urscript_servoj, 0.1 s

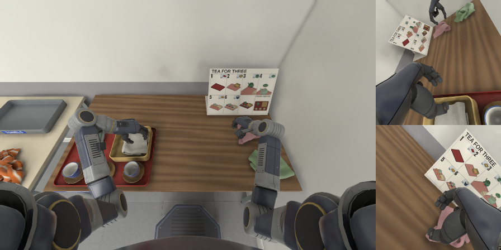R joints 23 11 -7 95 19 -69 -27, 509 -262 135, 5 2 -100, 98 19 6, 50, tips 15 15 124, 23 80 125, 7 80 125, -10 41 65, -21 39 59. L joints 29 19 -5 96 45 -107 -73, 436 233 187, 4 -5 -100, -42 91 -7, 45, tips 14 -17 124, 24 -77 125, 6 -77 125, -10 -41 66, -21 -40 59. Torso joints 714. Base. Head 0 54. Camera 106 0 765, 58 0 -81, 0 -100 0
servoj([0.3928, 0.1914, -0.1197, 1.6536, 0.3391, -1.2115, -0.4733]) # right
rq_move(123) # right
set_thumb([0.015, 0.015, 0.124]) # right
set_index([0.023, 0.080, 0.125]) # right
set_middle([0.007, 0.080, 0.125]) # right
set_ring([-0.010, 0.041, 0.065]) # right
set_little([-0.021, 0.039, 0.059]) # right
servoj([0.5055, 0.3326, -0.0922, 1.6685, 0.7836, -1.8646, -1.2725]) # left
rq_move(136) # left
set_thumb([0.014, -0.017, 0.124]) # left
set_index([0.024, -0.077, 0.125]) # left
set_middle([0.006, -0.077, 0.125]) # left
set_ring([-0.010, -0.041, 0.066]) # left
set_little([-0.021, -0.040, 0.059]) # left
set_torso([0.714])
set_base([0.000, 0.000, 0.0000])
set_head([-0.0015, 0.9506])

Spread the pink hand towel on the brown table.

servoj([0.3872, 0.2925, -0.1116, 1.5097, 0.3225, -1.1658, -0.4399]) # right
rq_move(131) # right
set_thumb([0.015, 0.016, 0.124]) # right
set_index([0.024, 0.079, 0.125]) # right
set_ring([-0.010, 0.041, 0.066]) # right
servoj([0.4472, 0.2591, -0.1088, 1.7908, 0.7659, -1.8101, -1.1426]) # left
rq_move(135) # left
set_thumb([0.015, -0.016, 0.124]) # left
set_base([0.000, 0.000, -0.0001])
